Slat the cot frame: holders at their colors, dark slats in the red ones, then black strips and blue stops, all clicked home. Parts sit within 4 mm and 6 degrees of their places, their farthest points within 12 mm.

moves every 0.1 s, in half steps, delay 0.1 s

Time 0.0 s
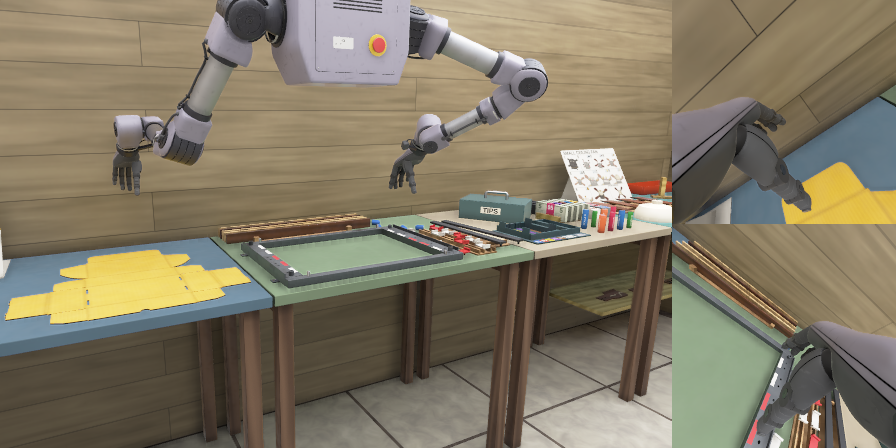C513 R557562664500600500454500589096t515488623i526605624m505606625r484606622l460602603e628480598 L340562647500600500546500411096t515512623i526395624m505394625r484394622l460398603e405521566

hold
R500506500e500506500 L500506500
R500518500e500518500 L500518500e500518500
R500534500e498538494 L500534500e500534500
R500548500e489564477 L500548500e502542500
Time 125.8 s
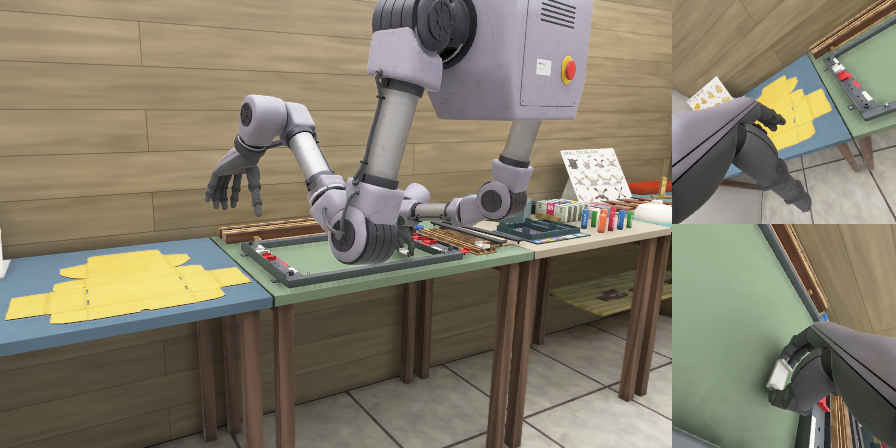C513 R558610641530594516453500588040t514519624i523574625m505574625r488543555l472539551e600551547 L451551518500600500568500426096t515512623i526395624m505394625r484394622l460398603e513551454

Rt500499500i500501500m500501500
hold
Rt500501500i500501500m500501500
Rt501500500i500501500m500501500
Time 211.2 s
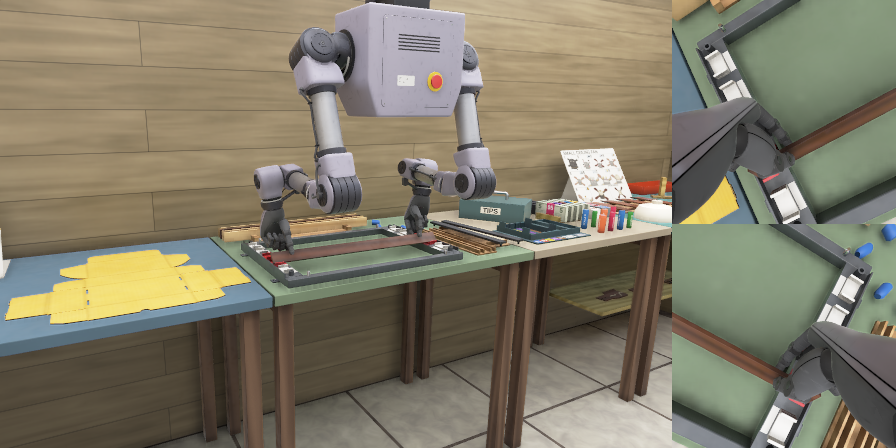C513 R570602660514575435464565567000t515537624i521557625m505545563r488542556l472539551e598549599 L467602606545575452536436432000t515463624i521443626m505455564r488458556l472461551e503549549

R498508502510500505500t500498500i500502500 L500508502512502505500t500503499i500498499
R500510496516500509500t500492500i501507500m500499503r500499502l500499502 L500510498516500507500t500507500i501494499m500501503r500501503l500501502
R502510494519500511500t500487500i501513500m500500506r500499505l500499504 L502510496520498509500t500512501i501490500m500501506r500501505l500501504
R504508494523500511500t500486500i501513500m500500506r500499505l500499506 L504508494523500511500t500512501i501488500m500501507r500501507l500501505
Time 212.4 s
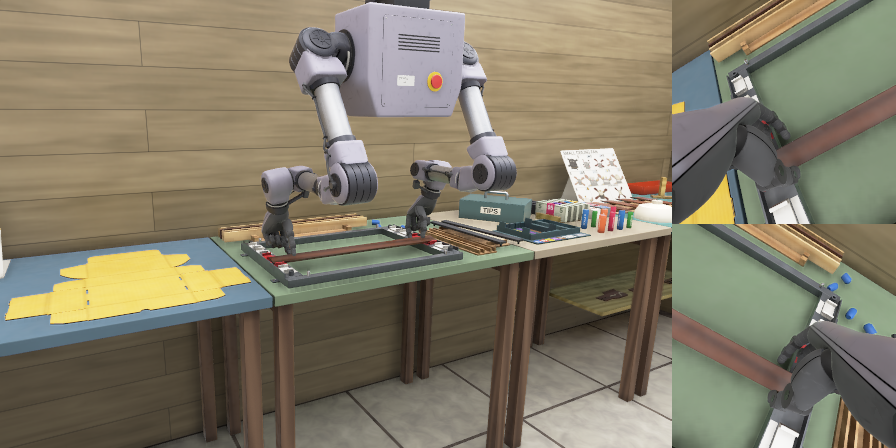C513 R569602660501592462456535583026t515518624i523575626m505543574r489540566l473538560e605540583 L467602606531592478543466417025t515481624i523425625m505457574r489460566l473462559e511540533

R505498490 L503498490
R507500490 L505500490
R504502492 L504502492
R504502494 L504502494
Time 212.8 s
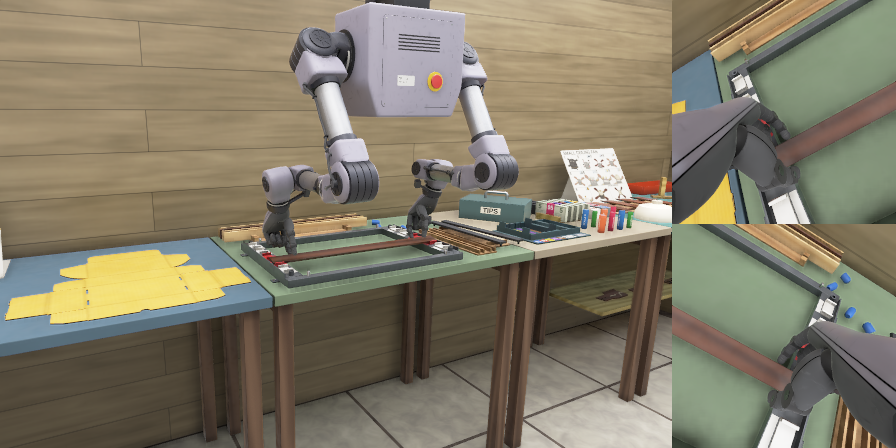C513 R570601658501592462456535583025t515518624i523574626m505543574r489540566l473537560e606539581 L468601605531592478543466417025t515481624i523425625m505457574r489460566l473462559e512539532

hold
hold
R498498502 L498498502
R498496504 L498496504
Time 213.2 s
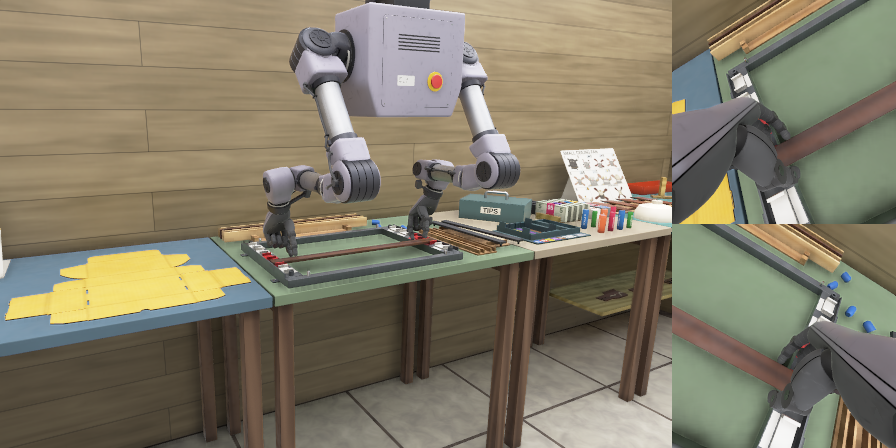C513 R571601658501592462456535583025t515518624i523574626m505543574r489540566l473537560e607538580 L468601604531592478543466417025t515481624i523425625m505457574r489460566l473462559e512539531

R496496506 L498496508
R498498506 L498498506
hold
hold
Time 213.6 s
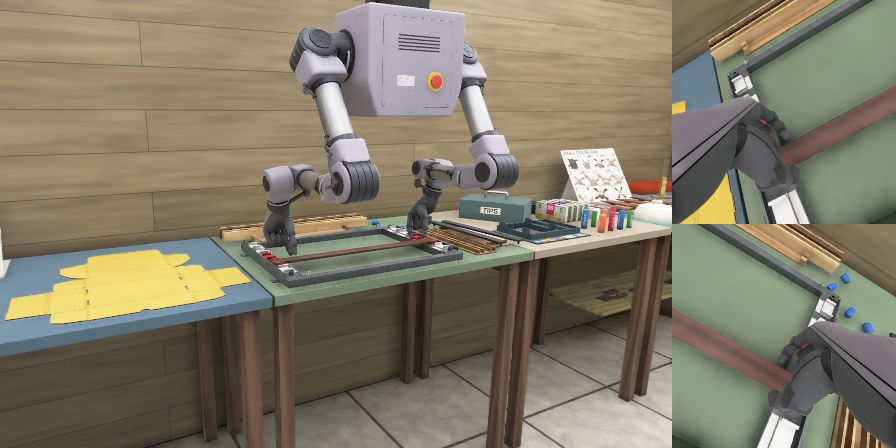C513 R570601659501592462456535583025t515518624i523574626m505543574r489540566l473537560e606539581 L468601605531592478543466417025t515481624i523425625m505457574r489460566l473462559e512539532

hold
R498488504504500502500t500501501i500497500 L498488504504500500500t500499500i500501500
R491476512506500502500t500505501i499493500 L493476512506500502500t500495500i499504500
R476466537508500504500t500508500i499490499 L476468537510500505500t500492500i499508500
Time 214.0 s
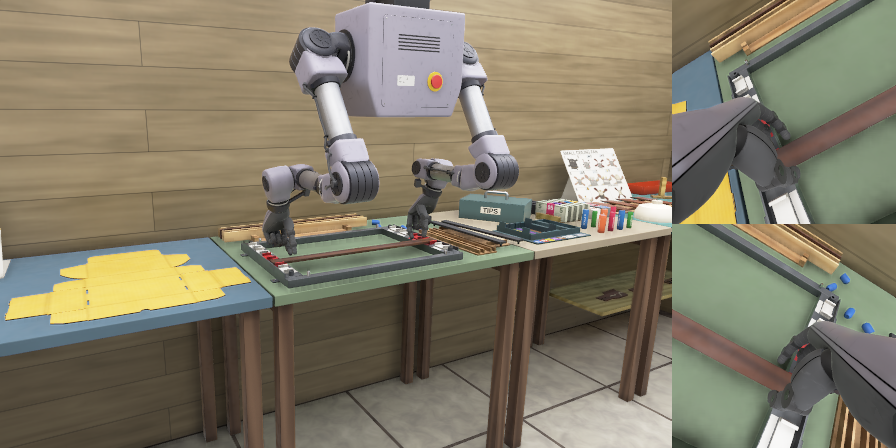C513 R570600659500593463456534583025t515518624i523574626m505543574r489540566l473537560e606539581 L468600605531593479543466416025t515481624i523425625m505457574r489460566l473462559e511539531

R459464566512500507500t500510500i499493500 L459466566512500507500t500490500i499510500
R445468585512500507500i499494500 L445468585512500507500t500490500i499510500
R441476589512500507500i499495500 L441478587512500507500t501495499i500505499
R441486591512500507500t500504500 L441488589512498507500t500502500i500499500
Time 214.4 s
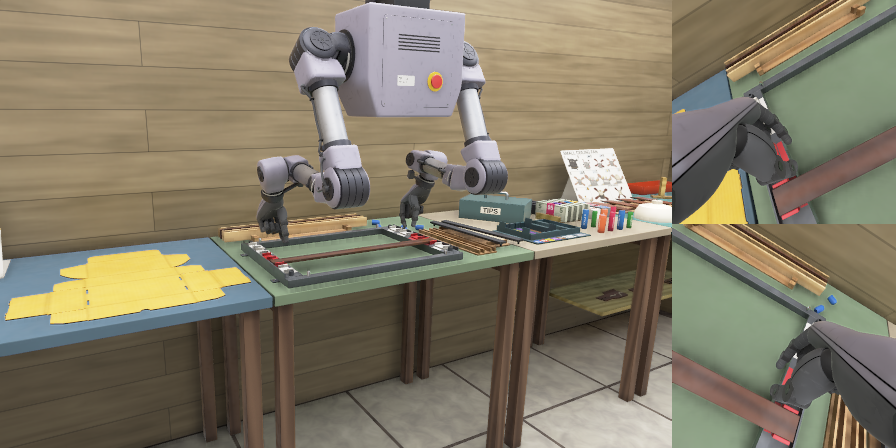C513 R562593671497595469455526585010t515528625i522564626m505543574r489540566l473537560e600544589 L460593617528595486544475414010t515471624i522436625m505457574r489460566l473462559e505544538

R441494589512500507500t500507498i499492498m500500499l500500499 L443494589512498507500t500501500i500501500
R441498591512500507500t500502500i500499500m500501500l500501500 L443498589512500507500t500498501i500502501
R441498591512500507500t500501500m500500501l500500501 L441498589512500507500
R441500591514500505500m500500501l500500501 L441498589512498507500t500494498i499506498
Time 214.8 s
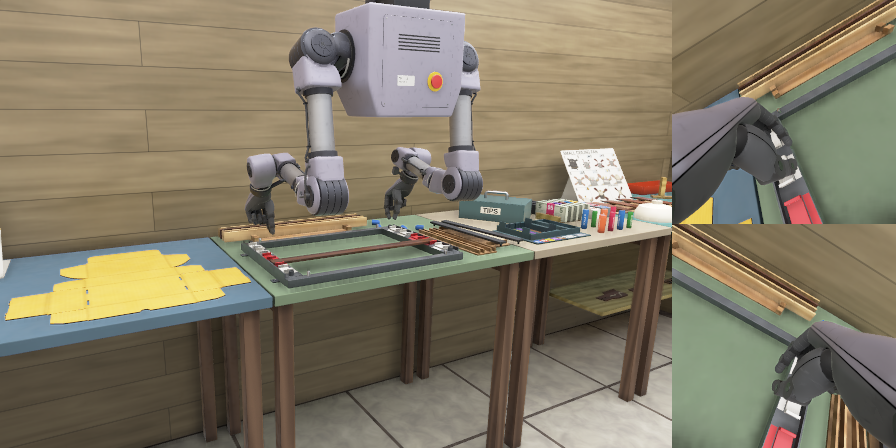C513 R551591688493597476454518587002t515533624i521557625m505543574r489540566l473538559e588551604 L449592634524597493546483413009t515471624i522437625m505457574r489460566l473462559e494551553

R441500591514500505500 L441500589514498507500t501482494i498518493m500500497r500500497l500500498
R439500591514500507500 L441500589514500507500t499500500i500499500m500500501r500500501l500500501
R441500591514500507500 L441500591514500507500t500505502m500500501r500500501l500500501
R443502589512500507500 L443502589512498507500
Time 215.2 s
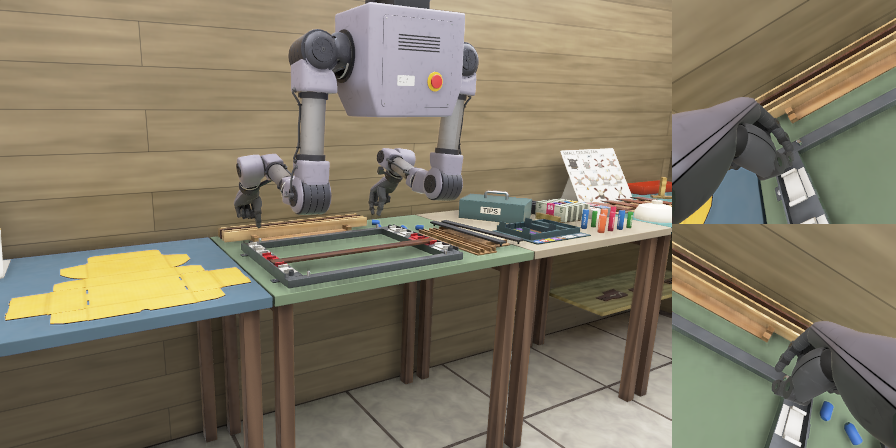C513 R538592708489598485453508588004t515533624i522560626m505543575r489540566l473538560e578553620 L436592653520598502547492412000t515459621i521449622m505457572r489460564l473462558e483553568

R441506591512500507500 L441506589512498507500t500503501
R441510591514500507500 L443512589512500507500
R443516585514500507500 L446516583512500507500
R459516564510500507500 L459514564510500507500
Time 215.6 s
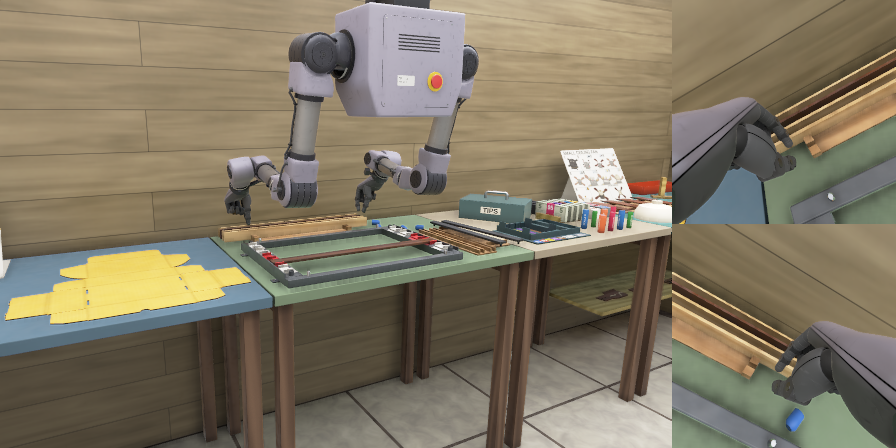C513 R526592727484599493453499588004t515533624i522560626m505543575r489540566l473538560e570551636 L424593673515598510547502412004t515467624i522440625m505457574r489460566l473462560e474551584

R472512543508500504500 L472512543508498504500
R489508519 L489508521
R496504506 L498504504502500502500
hold
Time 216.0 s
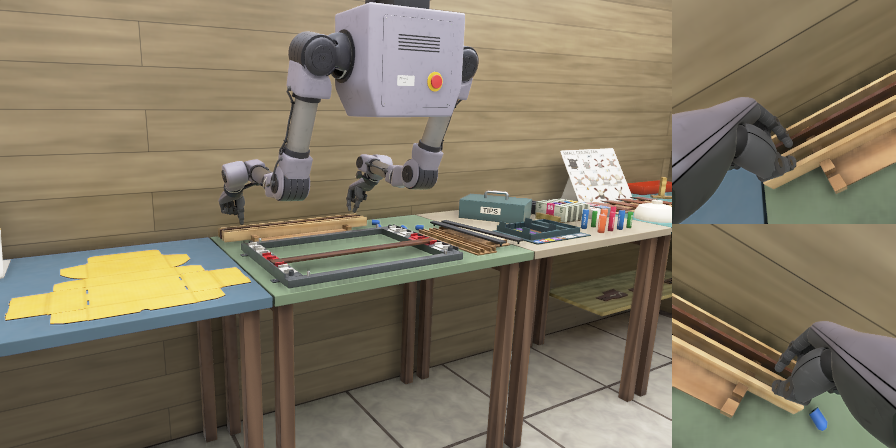C513 R517595740481598499452491588004t515533624i522560626m505543575r489540566l473538560e566549644 L415595686512598516548508412004t515467624i522440625m505457574r489460566l473462560e470549592

hold
L500500500
hold
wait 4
R502512496 L502512498
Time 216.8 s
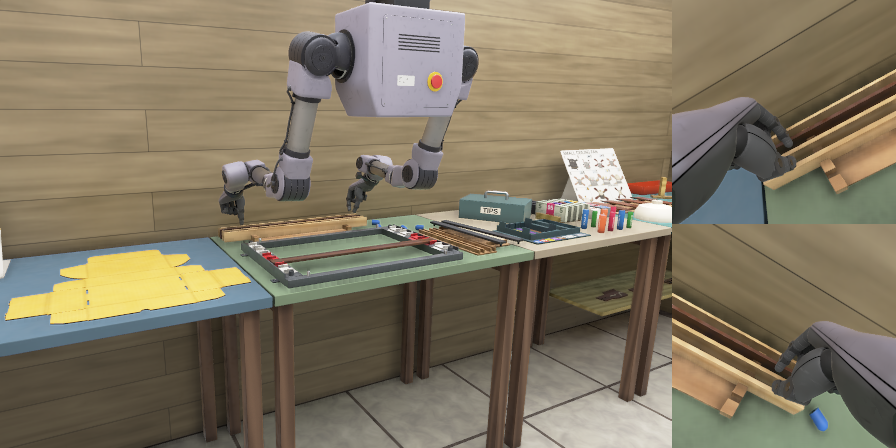C513 R517595740481598499453491588004t515533624i522560626m505543575r489540566l473538560e566549644 L415595685512598516547509412004t515467624i522440625m505457574r489460566l473462560e470549592

R504526494 L504526494
R506542492 L506540492498500500500
R504546494 L504544494
R502538496 L502538498
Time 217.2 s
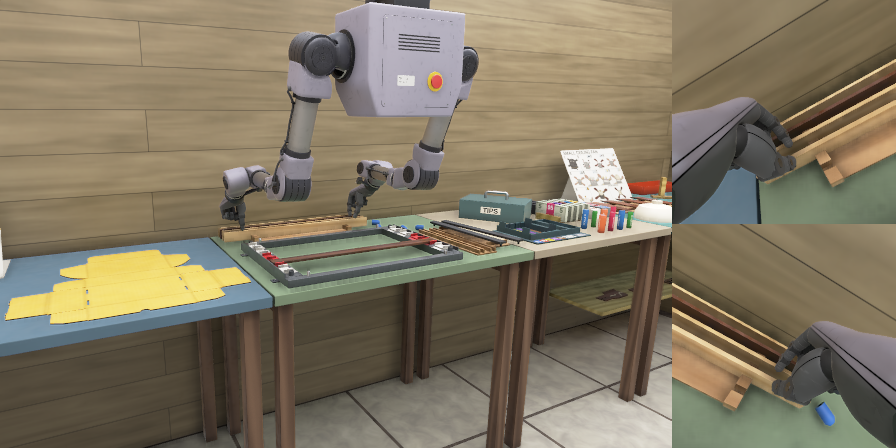C513 R518601739481598499452491588004t515533624i522560626m505543575r489540566l473538560e567549643 L416601684512598516547508412004t515467624i522440625m505457574r489460566l473462560e471549591

R500524498 L500524498
R500512500 L500512500
hold
hold
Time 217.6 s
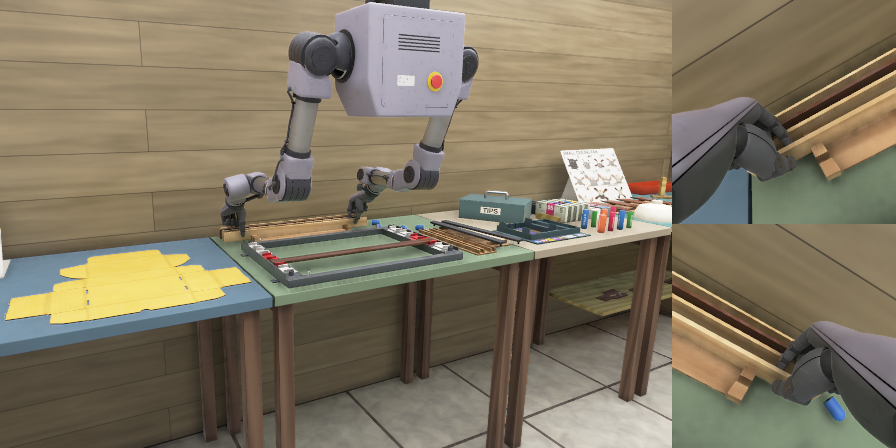C513 R518606739481598499453491588004t515533624i522560626m505543575r489540566l473538560e567549643 L416606684511598516547509412004t515467624i522440625m505457574r489460566l473462560e471549592

Li500500501
Rt500502500i500498500 Lt500498500
Rt500505500i499495500 Lt500495500i500504500
Rt500505500 Li499506500
Rt500505500i499494500 Lt500495500i499506500
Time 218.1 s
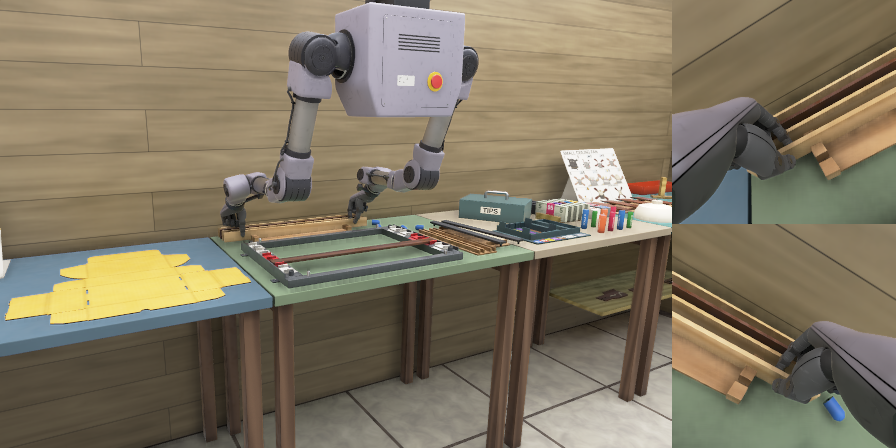C513 R518606739481598499453491588001t515535624i521558626m505543575r489540566l473538560e567549643 L417606684511598516547508412001t515465624i521441626m505457574r489460566l473462560e471549592

Rt501505499i500494498m500500499l500500499 Lt500499500i500502500
Rt502516494i499483492m500500497r500500498l500500498 Lt501489496i499512495m500500499r500500499l500500499
Rt504527488i498474485r500500497l500500497 L500500500t503478490i498522488m500500497r500500497l500500497
Rt504530485i498471483m500500497 Lt504470485i498529483
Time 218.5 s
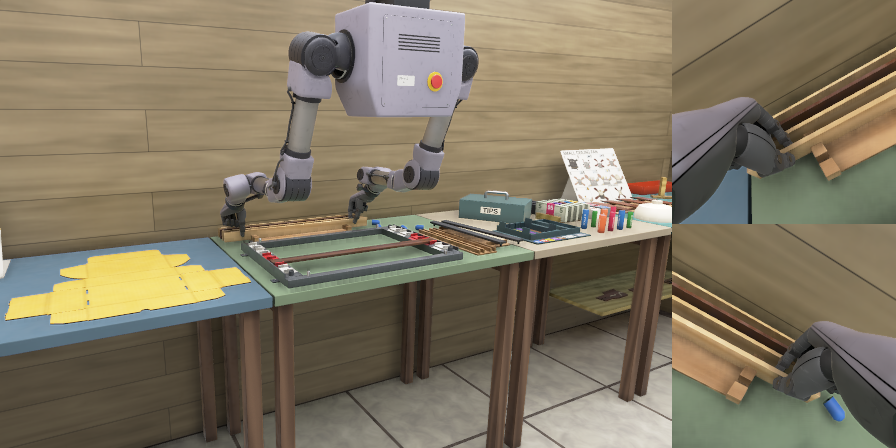C513 R518606739481598499453491588000t515538624i521555626m505544573r489540565l473538559e567549644 L417606684512598516547508412000t515463624i521445626m505457574r489460566l473462559e471549592

R500498500i498471483m500500497r500500497l500500498 L500498500m500500497r500500497l500500497
R500490500m500500497r500500497l500500498 L500490500t504471486m500500497r500500497l500500498
R500478500m500500497l500500498 L500478500m500500497l500500498
R500460500498500500500m500500497r500500497l500500498 L500460498m500500497r500500497l500500498
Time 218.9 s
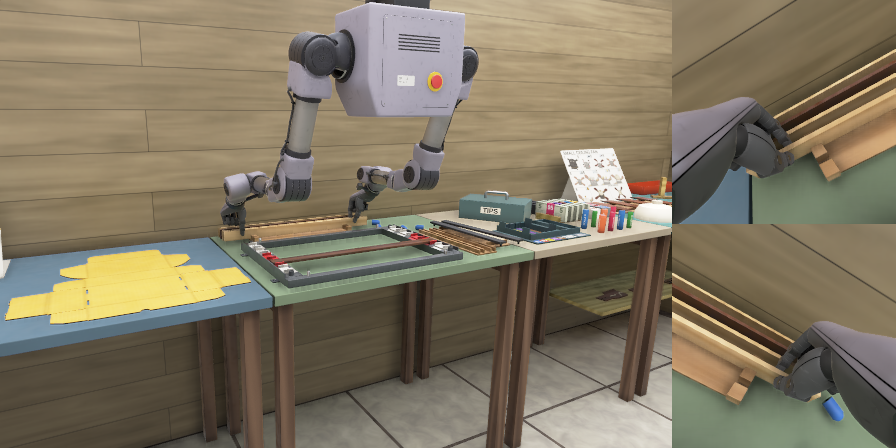C513 R518605739481598499453491588000t515538624i521554625m505544569r489540561l473538556e567549643 L417605684512598516548508412000t515461624i521445625m505456569r489460561l473462555e471549592

R504448492 L504448492498500500500
R522456465492500496500m500500497r500501497l500501498 L522454465492500496500m500500497r500499497l500499498
R544474432484500491500 L541472434484502491500
R555490411480500491500m500500497l500501498 L553490413481502489500m500500497r500499498l500499498
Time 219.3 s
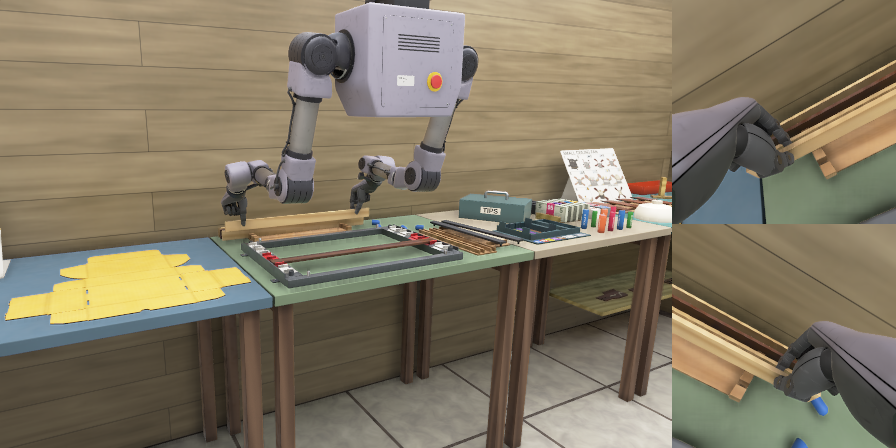C513 R521596734483598496454496588000t515538624i521554625m505544566r488541558l473538553e568550640 L420595679513598512548504412000t514461624i521445625m505456566r488459558l473462553e473550589

R557496409480498491500m500501498r500501499l500501498 L557496409481502489500
R559498407479498489500 L559498409481502489500m500499498r500499498l500499499
R561500405477498489500 L559500405479502489500
R559500405479498489500 L559500407479502489500
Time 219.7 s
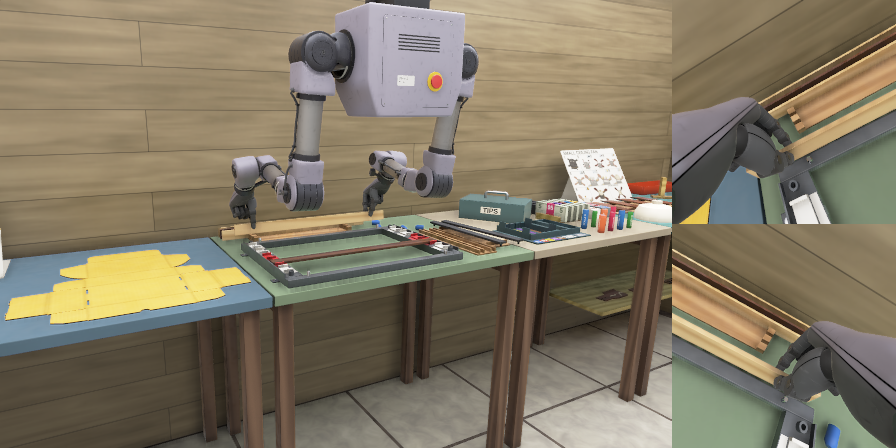C513 R534594714490598482454512588000t515538624i521554625m505545563r488542556l472539551e575553627 L432594660520598498547489413000t514461624i521445625m505456563r488458556l472461552e480553576

R559500407479498489500 L557500409479502489500
R559502407479500489500 L557500407479502487500
R559502407479500489500 L559502407479502487500
R559502405477498489500 L559502407477502489500
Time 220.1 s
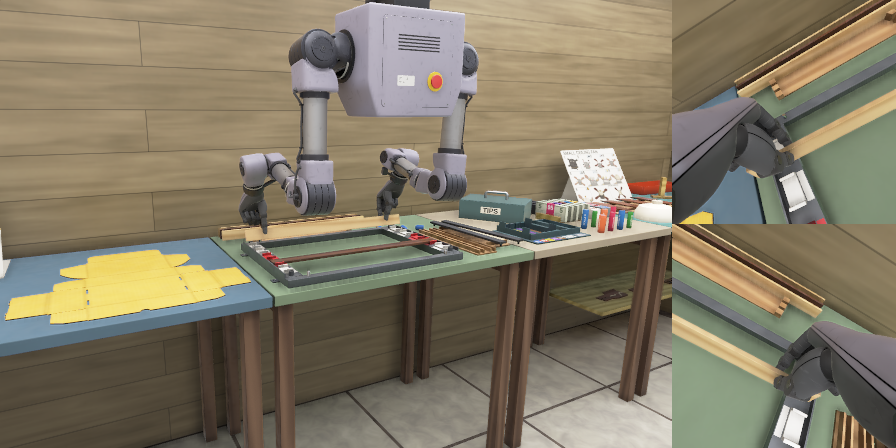C513 R546594694497595468456528585000t515538624i521554625m505545563r488542556l472539551e582553614 L445594640528595484546472415000t514461624i521445625m505455563r488458556l472460551e488553563

R559500407477498489500 L559502409479502489500
R559500405479498489500 L559500407479502487500
R559504403479498489500 L559502403479502487500
R559504405479500489500 L559504407479502487500
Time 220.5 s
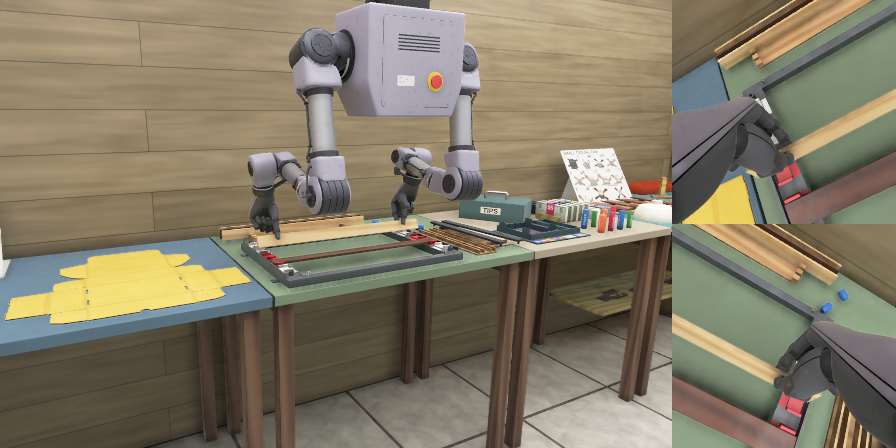C513 R558594676503589456458542581000t515538624i521554625m505545563r488542556l472539551e590550602 L456594622534590472543458420000t514461624i521445625m505455563r488458556l472460551e496550552

R561504407477500489500 L559506409479502487500
R559508407477500489500 L559508409479502489500
R555512411478498491500 L557512413479502489500
R544512430484498493500 L544512432484502491500
